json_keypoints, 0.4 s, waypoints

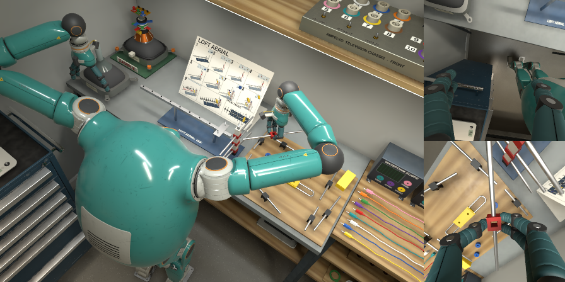R 461 -299 178, 0 1 -100, 77 64 1, 19, tips 0 -19 145, 12 17 147, -12 17 147. L 215 377 334, 0 0 -100, 0 -100 0, 126, tips 0 75 145, 12 -74 147, -12 -74 147. Base. Camera -432 -409 1186, 57 24 -78, 46 -89 6
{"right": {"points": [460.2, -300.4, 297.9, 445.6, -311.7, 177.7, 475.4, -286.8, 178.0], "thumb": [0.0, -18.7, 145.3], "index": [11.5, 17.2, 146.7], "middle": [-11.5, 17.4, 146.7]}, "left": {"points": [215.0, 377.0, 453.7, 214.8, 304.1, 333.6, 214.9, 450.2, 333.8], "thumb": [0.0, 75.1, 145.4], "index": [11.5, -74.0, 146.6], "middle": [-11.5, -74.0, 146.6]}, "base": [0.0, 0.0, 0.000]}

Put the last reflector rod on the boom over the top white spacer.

{"right": {"points": [436.1, -235.3, 350.7, 430.8, -244.6, 230.5, 441.2, -222.7, 230.8], "thumb": [0.0, -5.7, 140.2], "index": [11.5, 6.9, 143.0], "middle": [-11.5, 7.0, 143.0]}, "left": {"points": [215.0, 377.0, 453.4, 214.9, 304.1, 333.3, 214.9, 450.2, 333.5]}, "base": [-0.1, 0.0, 0.000]}
